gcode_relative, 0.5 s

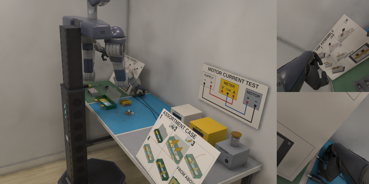R 502 131 -4, 0 0 -100, 100 -7 0, 8, tips 17 30 106, 18 63 107, 6 43 74, -10 40 66, -22 39 60. L 360 444 262, 26 22 -94, -97 4 -26, 12, tips 17 -28 106, 17 -66 108, 6 -43 74, -10 -41 66, -22 -39 59. Base. Camera -605 -1493 811, 52 77 -36, 84 -54 4

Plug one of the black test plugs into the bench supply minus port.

T1 G91 G1 X0.1 Y0.4 Z-0.6 A0.0 B0.0 C0.0 S1.0
T1 M100 (thumb) -0.2 4.7 -0.3
T1 M100 (index) -0.4 -3.9 0.4
T2 G91 G1 X0.0 Y0.0 Z0.0 A0.0 B0.0 C0.0 S12.5
